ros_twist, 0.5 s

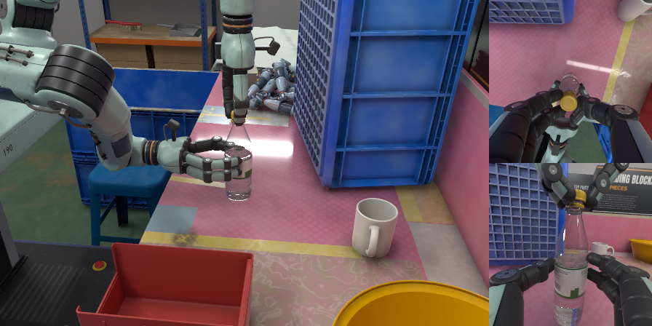R 677 -87 103, 100 0 0, 0 -100 0, 51, tips 0 -36 176, 15 37 178, -15 37 178. L 685 -92 219, 0 0 -100, 25 -97 0, 19, tips 0 21 176, 15 -22 178, -15 -18 178. Camera 792 -991 613, -9 86 -50, 99 10 1

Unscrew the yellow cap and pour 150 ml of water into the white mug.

right_twist: {linear: {x: 0.000, y: 0.000, z: 0.000}, angular: {x: 0.00, y: 0.00, z: 0.00}}
right_gripper: {position: 0.036}
right_thumb: {thumb_x: 0.000, thumb_y: 0.000, thumb_z: 0.000}
right_index: {index_x: 0.000, index_y: 0.000, index_z: 0.000}
right_middle: {middle_x: 0.000, middle_y: 0.000, middle_z: 0.000}
left_twist: {linear: {x: 0.004, y: -0.001, z: -0.001}, angular: {x: 0.00, y: 0.00, z: 1.18}}
left_gripper: {position: 0.004}
left_thumb: {thumb_x: 0.000, thumb_y: 0.000, thumb_z: 0.000}
left_index: {index_x: 0.000, index_y: 0.000, index_z: 0.000}
left_middle: {middle_x: 0.000, middle_y: 0.000, middle_z: 0.000}
